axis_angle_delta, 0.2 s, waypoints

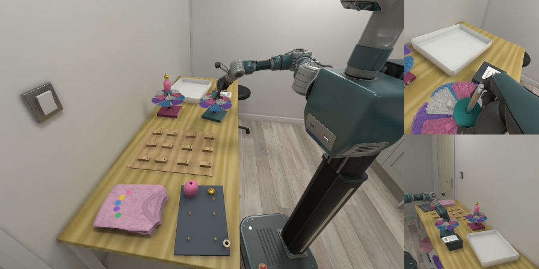R 311 -606 165, 38 0 -92, -9 -100 -4, 37, tips 14 11 124, 15 82 126, 6 45 63, -10 43 56, -22 41 51. Base. Camera 526 435 634, -10 -79 -60, -99 11 2

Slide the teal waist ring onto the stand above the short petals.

position: 0.0 0.0 0.1; rotation: -0.86 0.50 0.09 0.5; gripper: 4.2; thumb: 0.0 -0.4 0.0; index: 0.0 0.4 0.0; middle: 0.0 -0.1 0.6; ring: 0.0 -0.3 0.5; little: 0.0 -0.2 0.4
base: -0.1 0.0 0.0
